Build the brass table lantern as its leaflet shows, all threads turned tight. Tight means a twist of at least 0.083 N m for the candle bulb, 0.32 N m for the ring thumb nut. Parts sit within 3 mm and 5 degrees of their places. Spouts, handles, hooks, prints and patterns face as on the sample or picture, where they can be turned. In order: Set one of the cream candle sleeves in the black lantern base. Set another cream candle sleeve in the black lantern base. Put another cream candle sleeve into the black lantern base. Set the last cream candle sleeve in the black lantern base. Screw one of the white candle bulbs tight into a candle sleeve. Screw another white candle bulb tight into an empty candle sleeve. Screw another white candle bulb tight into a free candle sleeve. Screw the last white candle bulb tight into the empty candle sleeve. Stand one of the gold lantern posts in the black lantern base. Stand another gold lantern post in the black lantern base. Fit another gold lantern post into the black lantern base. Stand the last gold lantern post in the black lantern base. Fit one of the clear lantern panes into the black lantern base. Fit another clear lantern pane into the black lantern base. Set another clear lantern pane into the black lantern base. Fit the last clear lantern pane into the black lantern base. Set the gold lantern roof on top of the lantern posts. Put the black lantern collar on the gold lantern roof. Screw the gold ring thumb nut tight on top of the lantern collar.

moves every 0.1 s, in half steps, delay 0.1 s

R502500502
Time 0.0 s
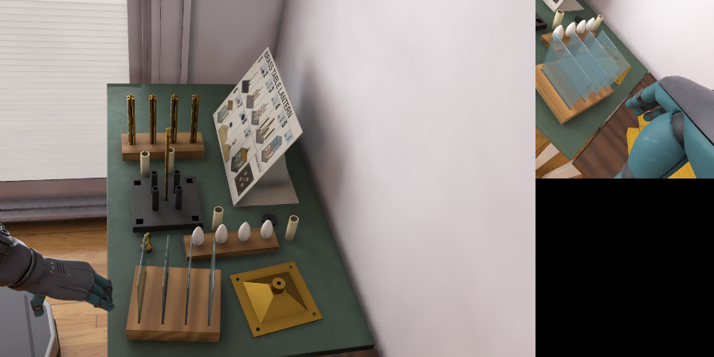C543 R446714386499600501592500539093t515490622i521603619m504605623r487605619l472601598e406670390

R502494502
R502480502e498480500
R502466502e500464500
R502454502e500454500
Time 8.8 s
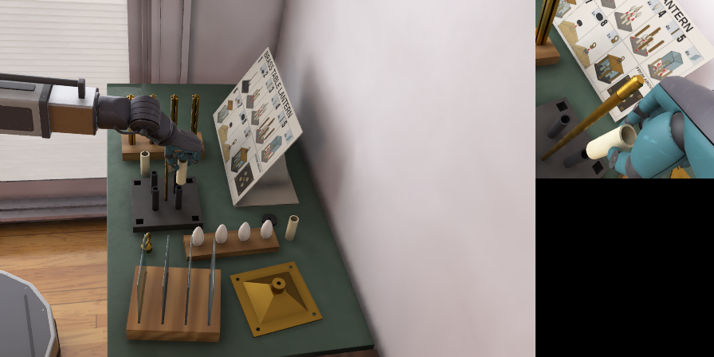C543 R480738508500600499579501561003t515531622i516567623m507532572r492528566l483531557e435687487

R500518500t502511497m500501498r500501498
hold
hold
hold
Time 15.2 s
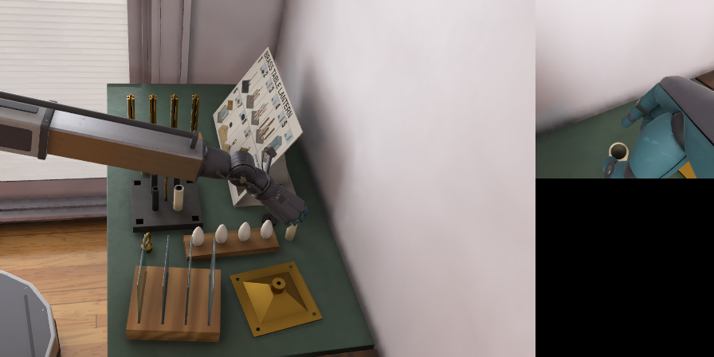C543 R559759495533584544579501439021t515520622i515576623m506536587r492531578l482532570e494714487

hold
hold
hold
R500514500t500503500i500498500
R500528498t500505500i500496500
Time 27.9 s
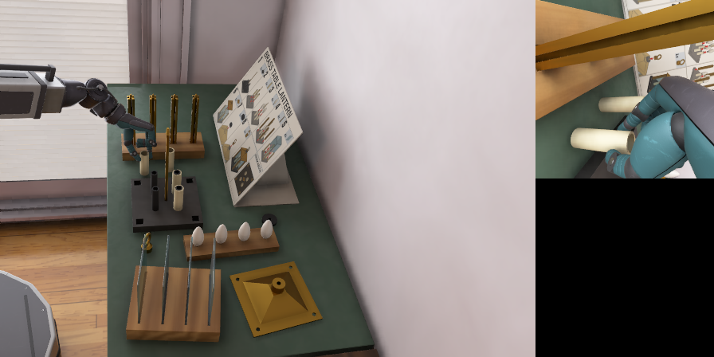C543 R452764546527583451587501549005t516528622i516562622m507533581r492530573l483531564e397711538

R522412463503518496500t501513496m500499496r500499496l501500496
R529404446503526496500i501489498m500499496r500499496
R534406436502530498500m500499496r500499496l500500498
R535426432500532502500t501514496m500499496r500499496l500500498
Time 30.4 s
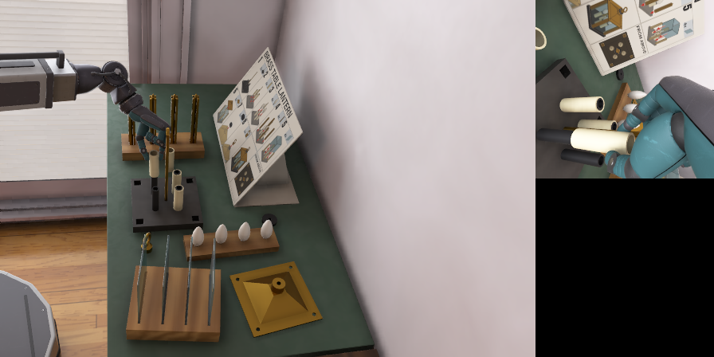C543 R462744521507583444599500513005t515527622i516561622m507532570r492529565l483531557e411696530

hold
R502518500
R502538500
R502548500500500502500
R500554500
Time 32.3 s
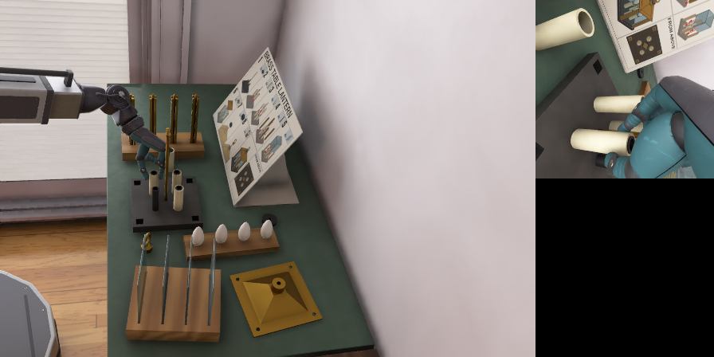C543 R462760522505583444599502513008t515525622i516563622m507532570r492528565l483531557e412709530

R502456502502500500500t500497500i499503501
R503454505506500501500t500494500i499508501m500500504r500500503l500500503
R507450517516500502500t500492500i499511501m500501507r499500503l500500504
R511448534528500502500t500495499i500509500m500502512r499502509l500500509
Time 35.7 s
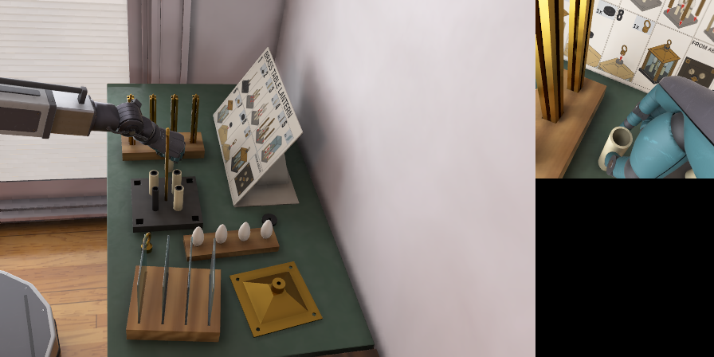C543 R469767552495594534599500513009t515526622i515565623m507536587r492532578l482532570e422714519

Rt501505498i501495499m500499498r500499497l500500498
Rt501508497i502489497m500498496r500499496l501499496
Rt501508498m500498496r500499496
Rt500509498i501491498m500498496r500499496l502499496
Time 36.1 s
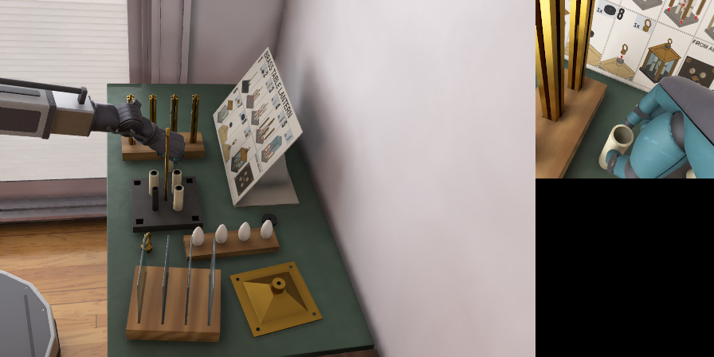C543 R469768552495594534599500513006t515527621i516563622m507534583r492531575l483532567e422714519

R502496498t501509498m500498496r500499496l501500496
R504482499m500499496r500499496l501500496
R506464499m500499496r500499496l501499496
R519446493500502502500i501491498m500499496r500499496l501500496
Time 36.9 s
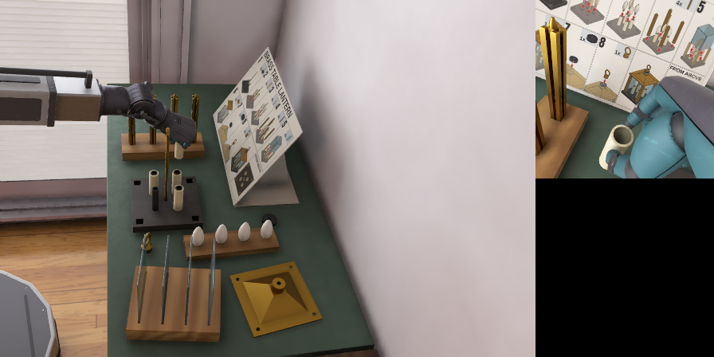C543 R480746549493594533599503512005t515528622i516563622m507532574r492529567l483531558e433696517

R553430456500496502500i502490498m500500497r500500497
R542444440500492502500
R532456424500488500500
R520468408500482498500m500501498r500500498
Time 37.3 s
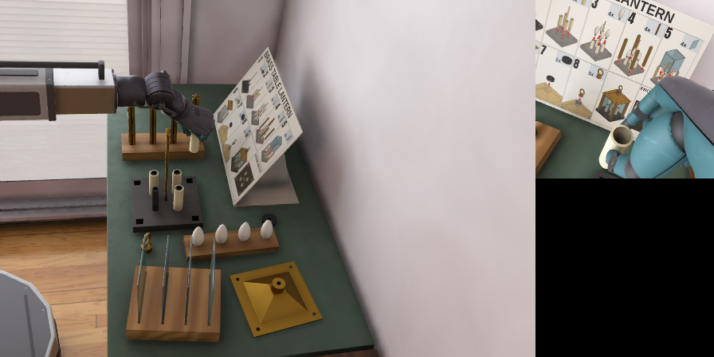C543 R489733536490594532598504517004t515528622i516563622m507532571r492529565l483531556e443685505

R508478396500478498500
R493490398500476498500
R482498408500476498500
R468506430500480498500
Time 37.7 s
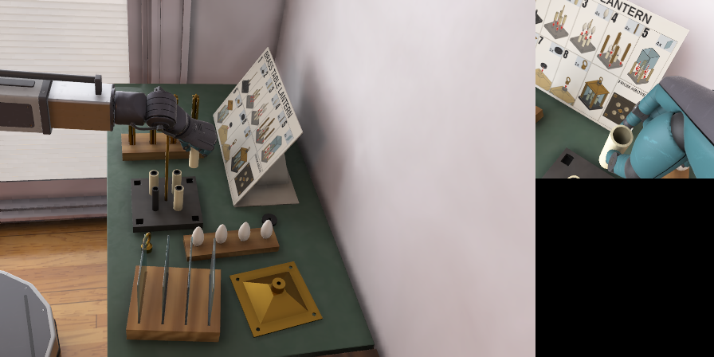C543 R487730514486594531594502535005t515528622i516563622m507532569r492528564l483531556e444683484

R455512453500482498500
R440518471500484500500
R429524485500486500500
R434528492500488500500
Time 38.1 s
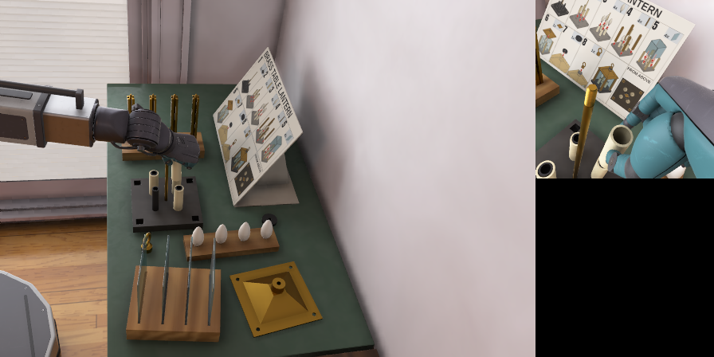C543 R474734506484594530589500546005t515528622i516563622m507532569r492528564l483531556e434686476

R444532495502490500500
R468532497
R488528498500498502500
R500516500
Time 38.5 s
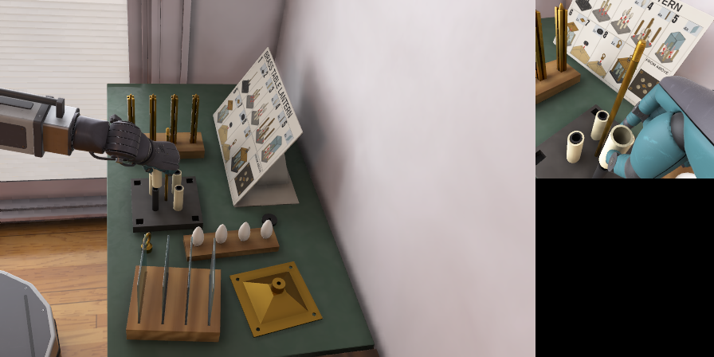C543 R466740506483594530587500550005t515528622i516563622m507532569r492528564l483531556e427692474

hold
hold
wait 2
R500502500
R500504498
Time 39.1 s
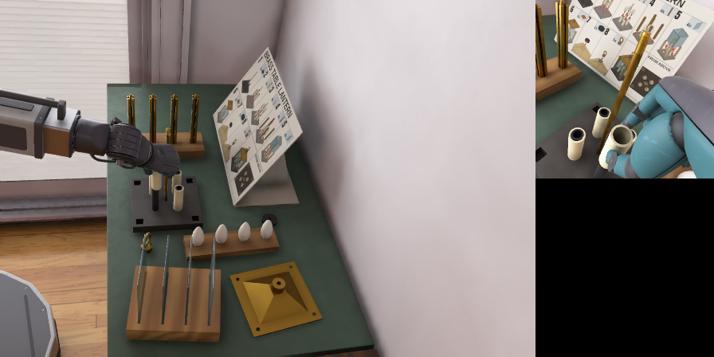C543 R466741506482594530586500550005t515528622i516563622m507532569r492528564l483531556e427692474

R500504498
R500504498
R500504498
R500504500
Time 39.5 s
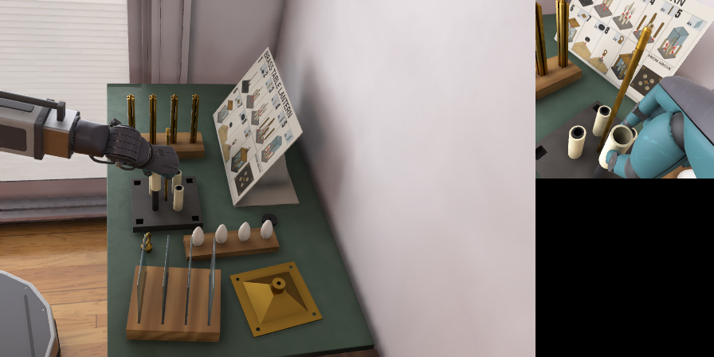C543 R465742505482594530587500550005t515528622i516563622m507532569r492528564l483531556e427693474

R500506500
R502508500
R502508500
R502506500
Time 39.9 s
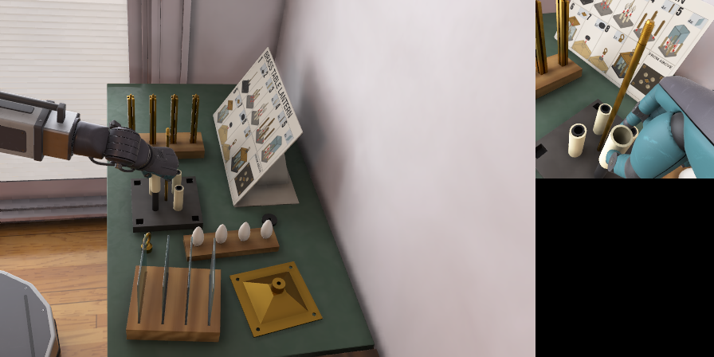C543 R465743505482594530587500550005t515528622i516563622m507532569r492528564l483531556e427694474

hold
hold
hold
R500520500
R502538500
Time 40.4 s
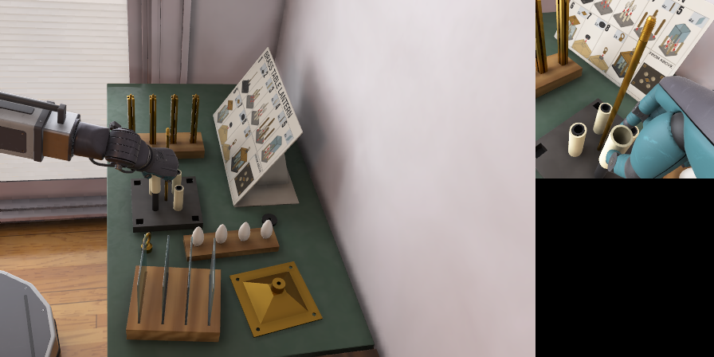C543 R465745505482594530586500550005t515528622i516563622m507532569r492528564l483531556e427696474

R502550500498500502500
R502554500
R502554500t502509497
R504546501
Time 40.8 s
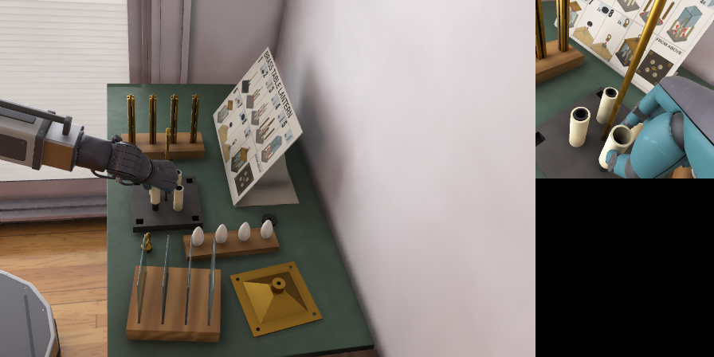C543 R465757505482594529586501550005t515528622i516563622m507532569r492528564l483531556e428705474

R502532500
R502520500500500502500
hold
R500502500
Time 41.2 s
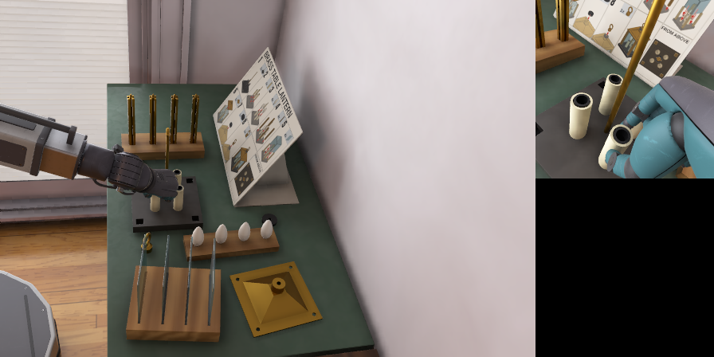C543 R466762505481594529586502550005t516528622i516563622m507532569r492528564l483531556e429709474

R500502500
hold
Rt501507498i500493498
Rt500502500i500498500r500500499
R502502500t500499500i500501500r500500501
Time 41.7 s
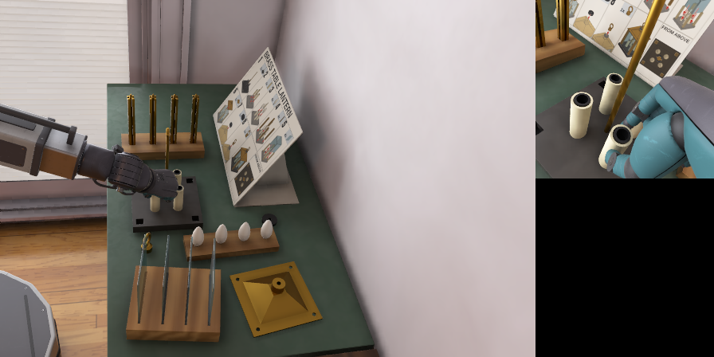C543 R466762505481594529586502550005t516527622i516563622m507532569r492528564l483531556e429709474

Rr499500500
R502500500t500499500i500501500r500500499
R502482500t500499500r500500499
R502464500t500497500i500503500
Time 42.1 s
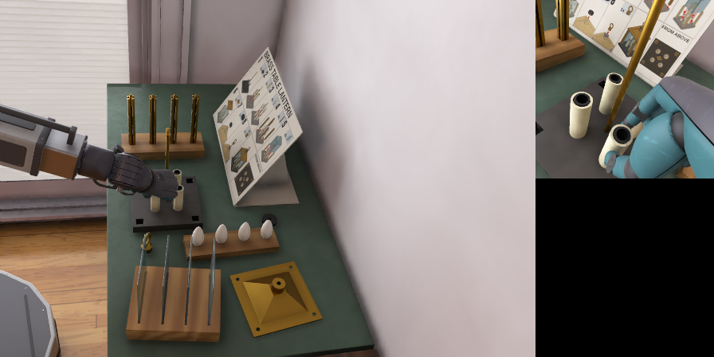C543 R466761505481594529586502550008t516526622i516565623m507532570r492528565l483531556e429708474

R502458500498500498500t500494500i500507500m500500504r500500503l500500503
R508458499t500493500i500510500m500501507l500500505
R527458496493498491500i499509500m500502512r499502508l499501510
R548460491485496481500t499497500m500502507r499502507l499500506
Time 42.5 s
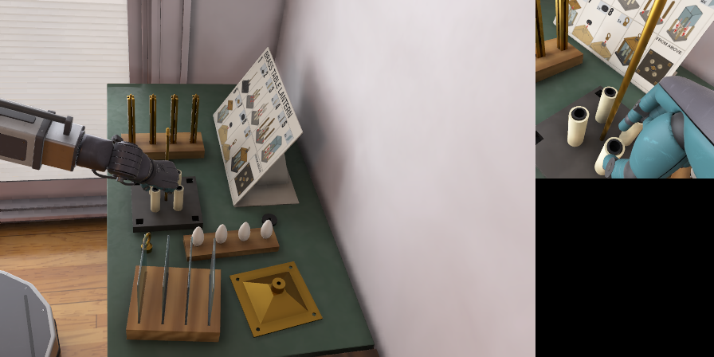C543 R467752505483595527586501550018t516520622i516573623m507533575r492528568l483531560e429700475

R571466489478494474500m499502506r499501505
R591474486473494467500r500501503l500500505
R604484484469494465500i500501500m500501503r500501504l500501506
R610492482467492465500m500501503r500501503l500501502
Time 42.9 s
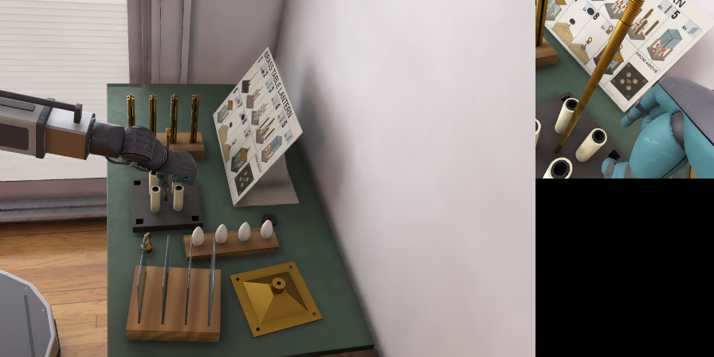C543 R485745501502600509583493555023t515518622i515577623m506535583r492530576l482531567e439694479

R612500483470486469500m500501503l500501502
R612504481475480476500
R613506479477474480500m500501502
R613506479478472486500
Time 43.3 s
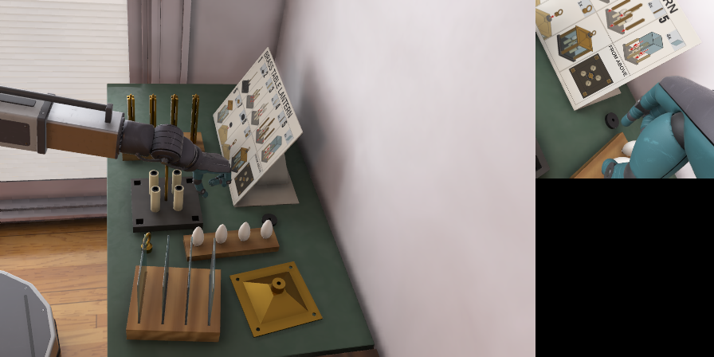C543 R510745496523597490574490567024t515517622i515577623m506536586r492531578l482532570e458696479

R611512479479470491500
R607518478481470493500
R588526481485474494500
R565532488486482496500
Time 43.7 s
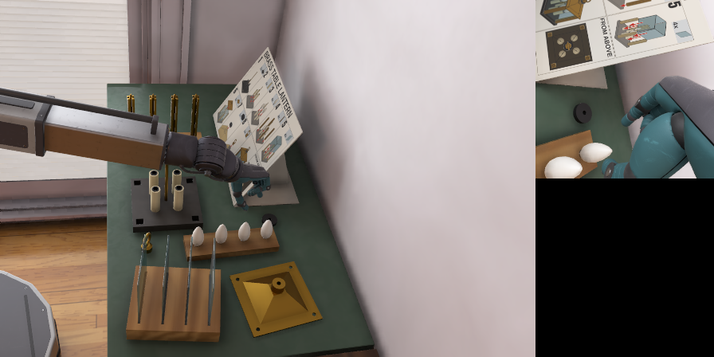C543 R534748491532593482556497583025t515517622i515577623m506537587r491531578l482532570e482699475

R538536492492490497500
R517534496496494497500
R506520499
R502504500500500500500
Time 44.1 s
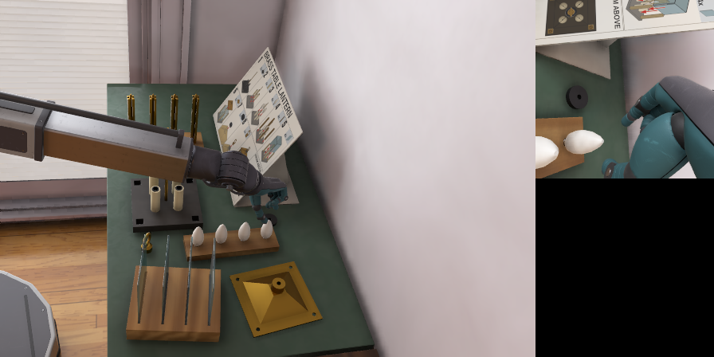C543 R541755490535591480549500587025t515517622i515577623m506537587r491531578l482532570e488704475

hold
hold
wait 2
R500518500t500503500i499496500
R498536500t500504500i499495500
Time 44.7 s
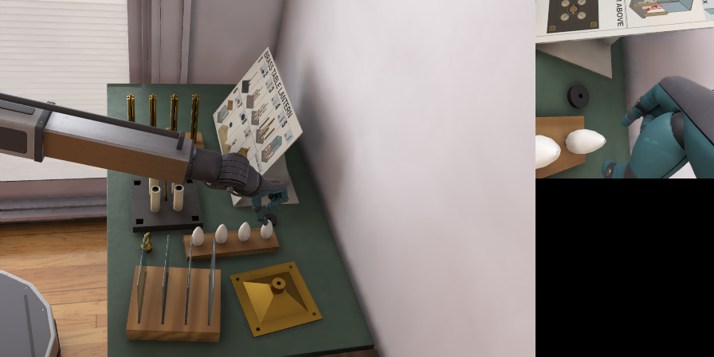C543 R541756490535591480549500587024t515518622i515577623m506537587r491531578l482532570e488705475

R498542500t500504500i500495500
R500542500t500504500i500494500
R500534500t500504500i500494500
R500522500t500504500i500494500
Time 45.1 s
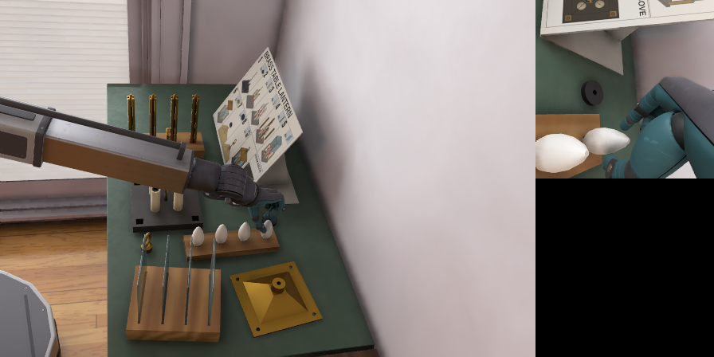C543 R541765490535591480549500587015t515523622i515569623m506537587r491531578l482532570e488713475

R500510500t500504500i501494499
Rt500504500i501495499
Rt500501500i500499500
Rt501506498i501496499m500499499r500500498l501500500
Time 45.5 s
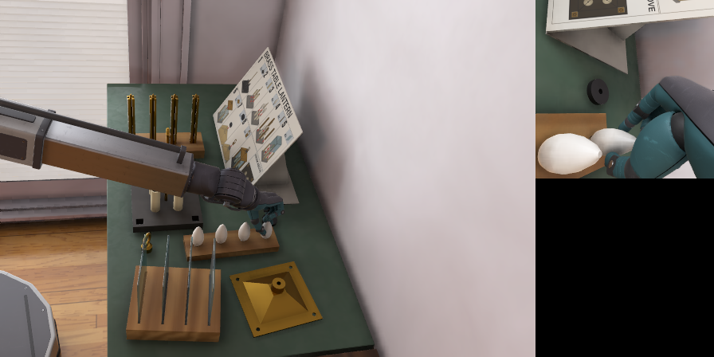C543 R541767490535591480549500587011t515525622i515566623m506537587r491531578l482532570e488714475

R502500500t501510497i501491499m500498496r500499496l501500497
Rt501512497i501488498l502499496
R500496500t501510497m500498496r500499496l502499496
R500482500t501512497i502487497m500498496r500499496l502500496
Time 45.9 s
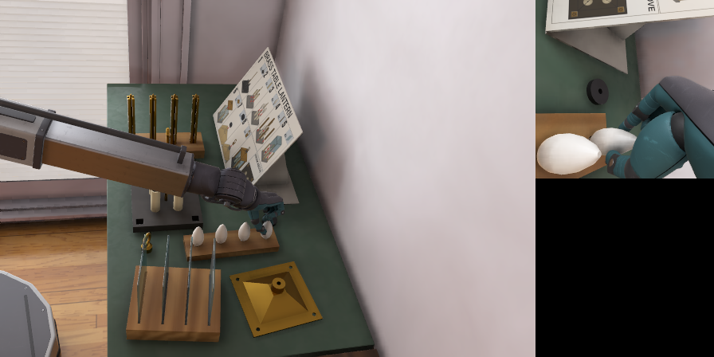C543 R541766490535591480549500587008t515526622i515564622m506535583r492530575l483531566e488714475

R500464502500502502500m500498496r500499496l501499496
R491452507502508502500m500499496r500499496l501499496
R480448513504518501500m500499496r500499496l501499496
R466434525508530501500m500499496r500499496
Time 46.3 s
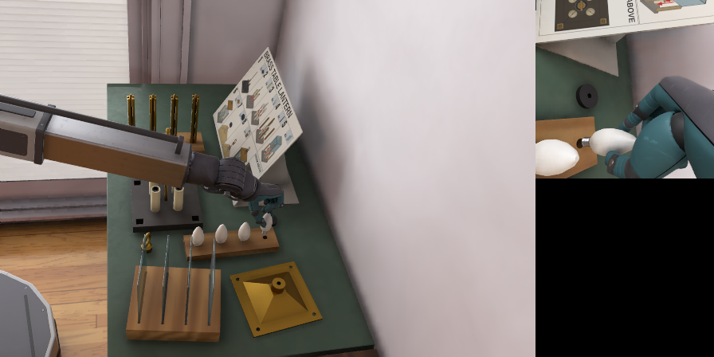C543 R539757491533592479555499583007t515526622i515564622m506533578r492529570l484530561e485705477

R450424537510540503500m500499496r500499496
R435424543508548503500m500499496r500499496l500501499
R426432547506550503500
R417440550503552505500m500500497r500500497l500501499
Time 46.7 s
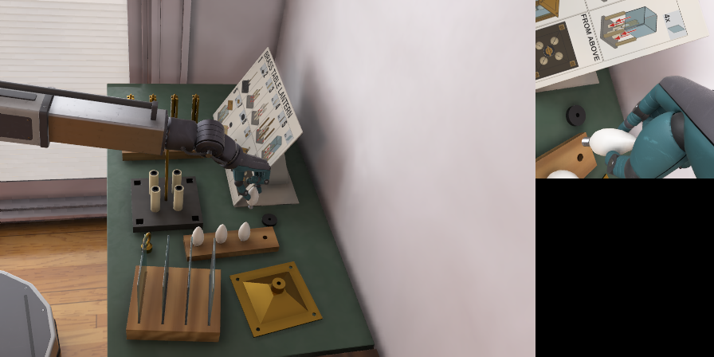C543 R524741500523594474580497559007t515526622i516564622m507532573r492528567l484530558e468691491

R409450551501552504500
R403460552499552504500
R399470553499552506500m500501498r500501497
R401480554495550505500
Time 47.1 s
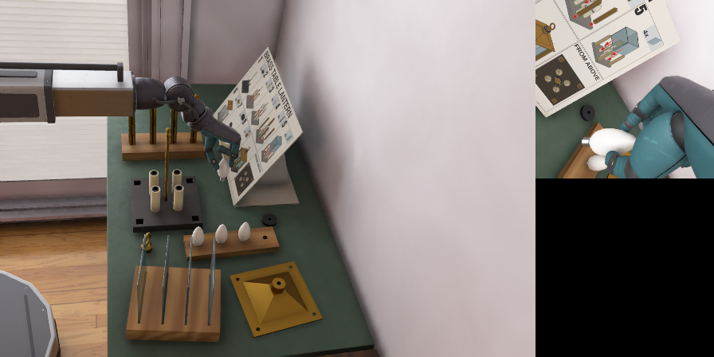C543 R502731511509595469597499523007t515526622i516564622m507532571r492528565l483531557e448682510

R407492551493550505500
R422508545493546505500
R438522537491540503500
R450536533491534503500
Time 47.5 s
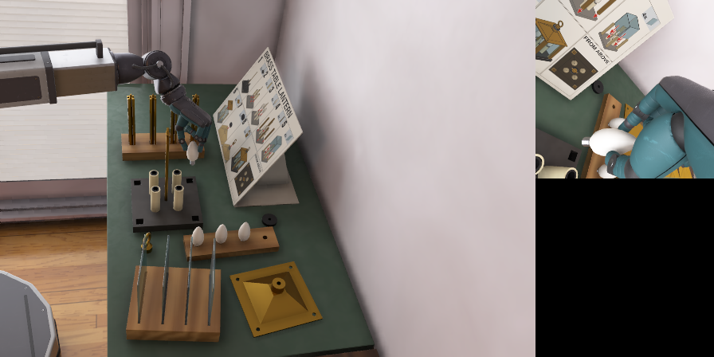C543 R484732521496593463599500489007t515526622i516564622m507533570r492529564l483531557e435683528

R459548528493530505500
R475546516495520503500
R489538506498508502500
R498520502
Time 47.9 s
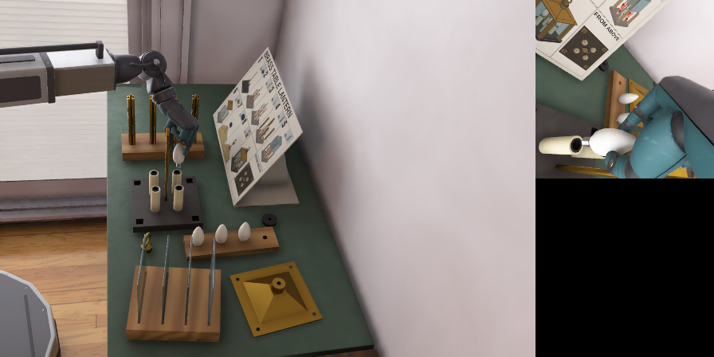C543 R478741525489591461597500474007t515526622i516564622m507533570r492529564l483531557e433691536

R502506500500500502500
R502502500
hold
hold
R500502498
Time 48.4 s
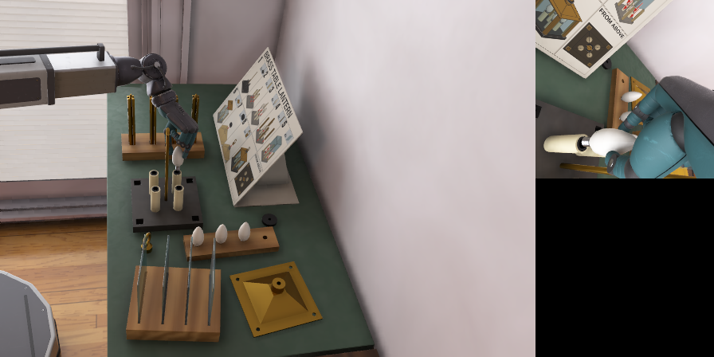C543 R478742525489591460597501474007t515526622i516564622m507533570r492529564l483531557e434692537

R501504496
R501504496
R500504498
R500504498
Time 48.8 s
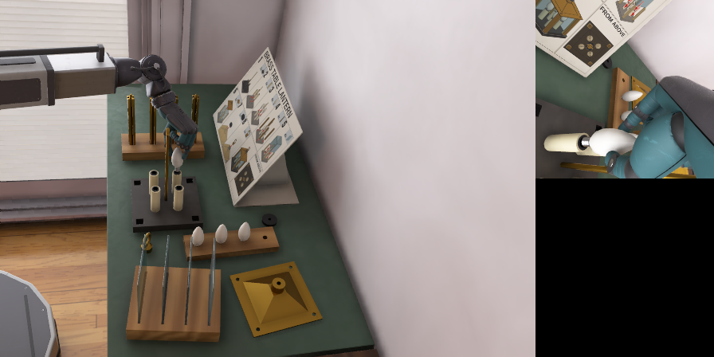C543 R477742524489591460597501474007t515526622i516564622m507533570r492529564l483531557e433693536

R500504498
R500504498
R502506498
R502508498
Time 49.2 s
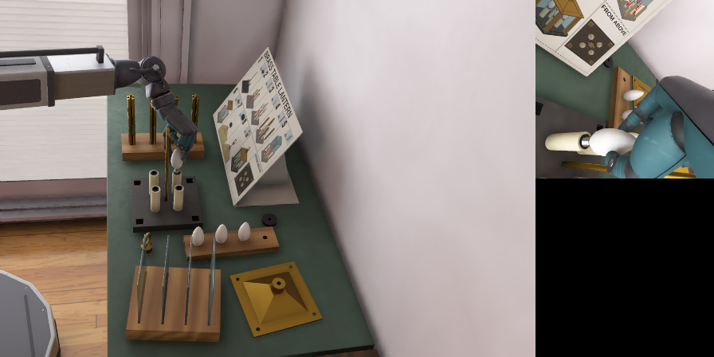C543 R477744524489591460597501474007t515526622i516564622m507533570r492529564l483531557e433693536

R500508498
hold
R500498500
hold
hold
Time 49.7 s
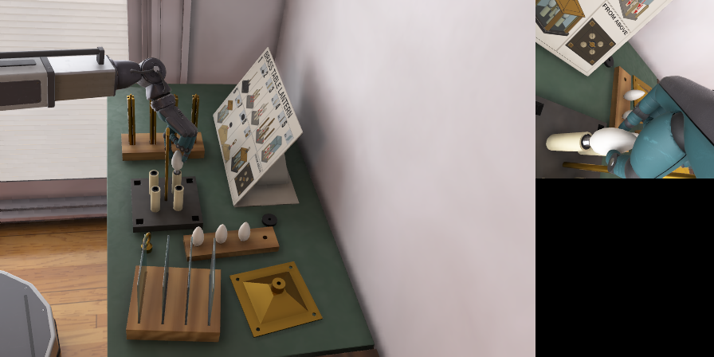C543 R477744524489591460597501474006t515528622i515565623m507533570r492529564l483531557e433694536

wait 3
R502500500502510502500
R502502500502520502500
R504502499502534502500
R504502499502546500500
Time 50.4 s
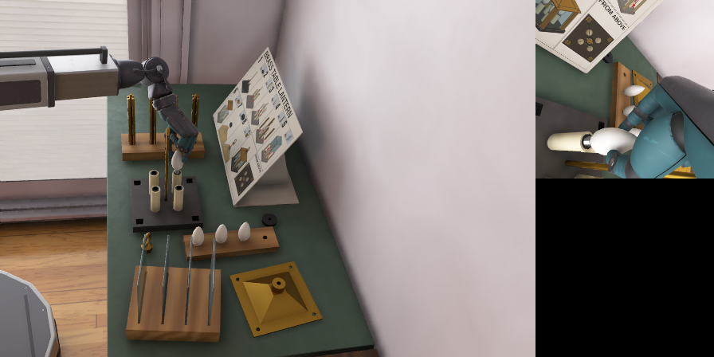C543 R477744524484591463593502464006t515528622i515566623m507533570r492529564l483531557e438694538

R504502499500554500500
R505502497500558502500
R505502497500558502500t503511497
R504500499500552502500
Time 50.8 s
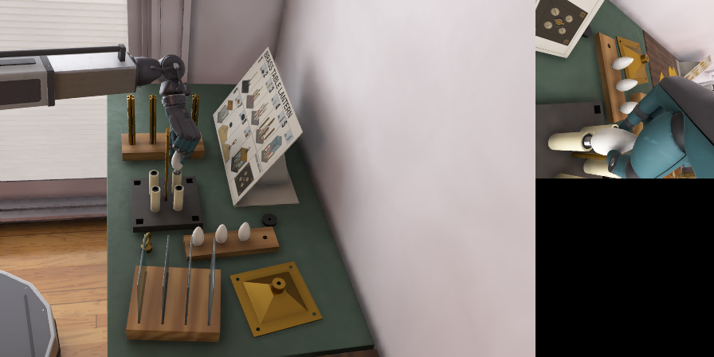C543 R477744524470592473571502429006t514528622i515565623m507533570r492529564l483531557e450694543

R504502499500538500500
R502502498500526500500
R502500500500514502500
R502502500
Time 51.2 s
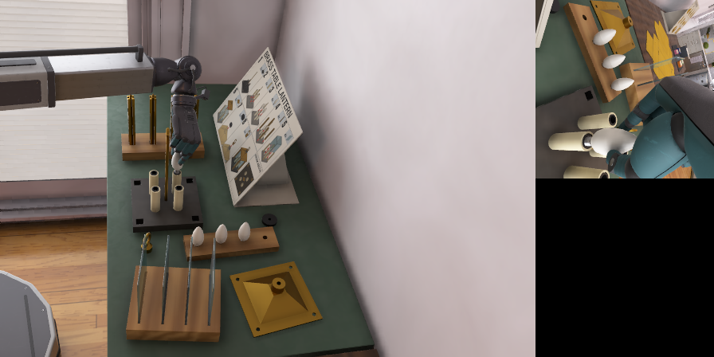C543 R477744524464591481550502413006t515528622i515566623m507533570r492529564l483531557e456694544

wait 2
Rt502508498i502490498
R502504500t501503499i501497499r500500499
Rt500499500i500501500r500500501l499500500
Rr499500500l499500500
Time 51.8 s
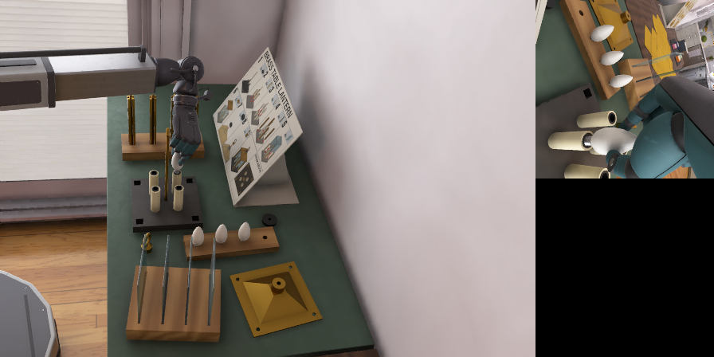C543 R477744524464591481549502413008t515527622i515567623m507533570r493529565l483531557e456694544

R495502503498496500500t500499500r500500499l501500500
R488500502496488499500t500499500i500501500r500500499l501500500
R484500498498472500500t500498500
R485500492500454500500
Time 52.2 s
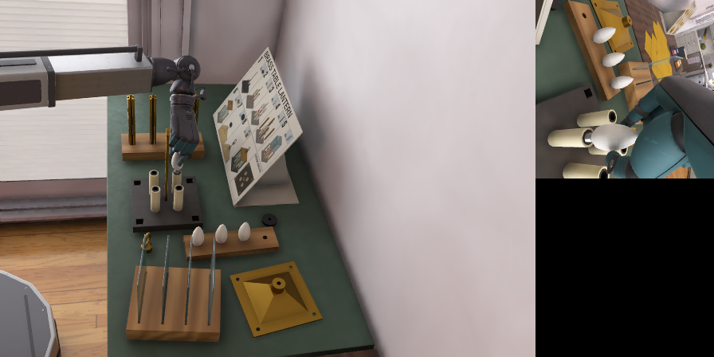C543 R475744524466591476559501419011t515526622i515571623m507533570r492529564l483531556e451695545

R503500480500436500500
R522500475500426498500i500497500
R520500491500432498500i499500500m500500505r500500503l500500502
R510500514500448498500i500501500m500501505l500500508
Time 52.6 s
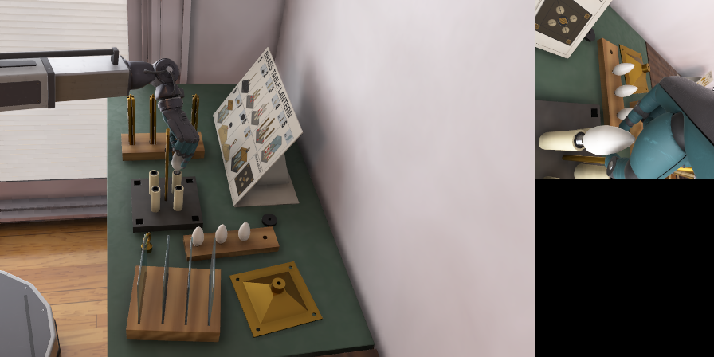C543 R478745521481591463590501457013t514523622i515569623m507533571r492529565l483531557e438694536

R507500523500466498500r500500503
R507500523500480500500t502503500m500501503r499500503
R511502520500490500500t503504500m500501503r499500503
R511502520m500501503r499501502
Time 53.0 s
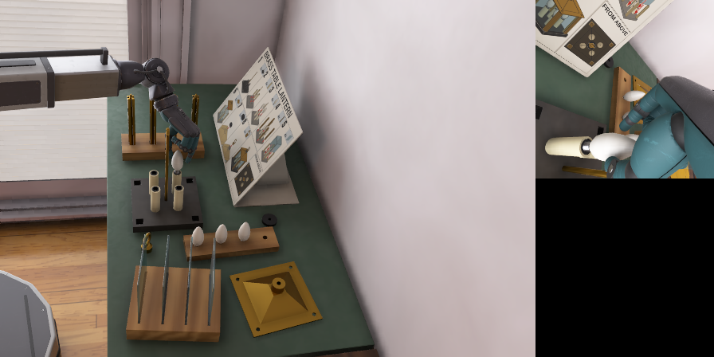C543 R479745526489591460597501474016t513520623i515570623m507534576r492529570l482531563e435695537

R491502519t503506499r500501502
R470500514m500500502
R476500496t500501500m500501503r500501502l500501502
R493500481t499499500r500501503l500501505
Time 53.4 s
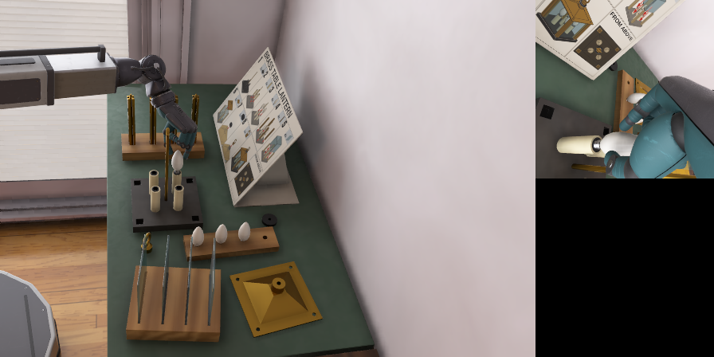C543 R476745528489591460597500474012t516526622i516571623m507535579r492530573l482531565e432695539

R500502476i499500500m500501503l500500504
R498502475t499499500r499500502l500501502
R491502476i500496500m500500502l500501501
R491500476m500500502
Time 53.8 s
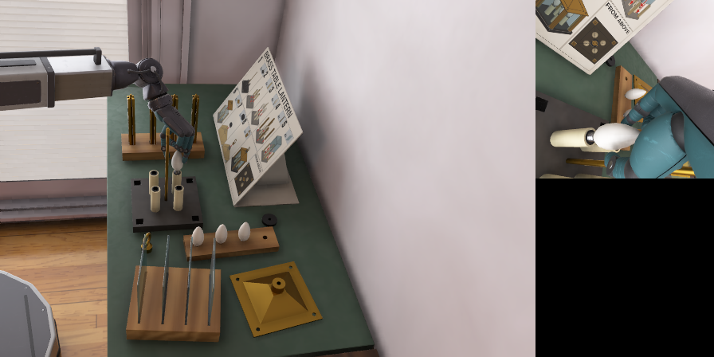C543 R475745523489591460597500474015t515525622i515574623m507535582r491531576l482532568e430695535

R513500480i500495499
R535502485i500495499m500500502
R528502500i500499500l501500501
R510500516i500502500m499501502r500501501l500500502
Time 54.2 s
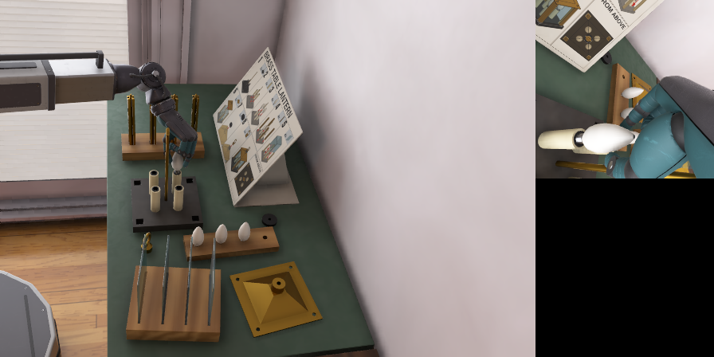C543 R479745521489591460597501474014t514523622i515569623m507535584r491531577l482532568e434695533

R503500523
R505500523t503503500
R511500522t504504499
R511502520t504505499
